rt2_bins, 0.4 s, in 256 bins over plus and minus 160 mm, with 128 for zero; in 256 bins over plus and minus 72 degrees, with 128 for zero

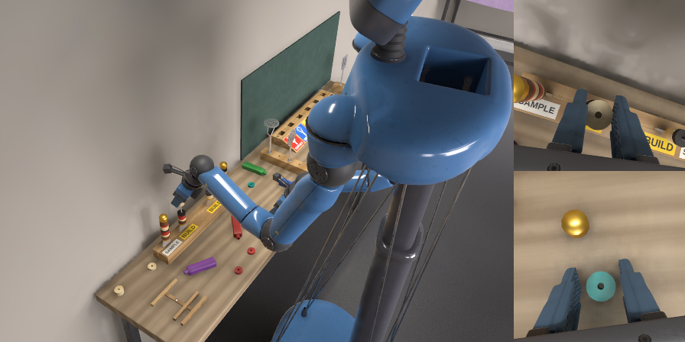R 335 -197 19, 50 -6 -87, -12 -99 0, 42. L 606 49 185, 49 -8 -87, -3 -100 7, 28. Base. Camera -54 1046 1296, 27 -72 -64, -93 -38 3

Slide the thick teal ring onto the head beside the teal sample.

0 127 128 128 128 128 128 250 129 128 121 128 128 128 255 128 128 128
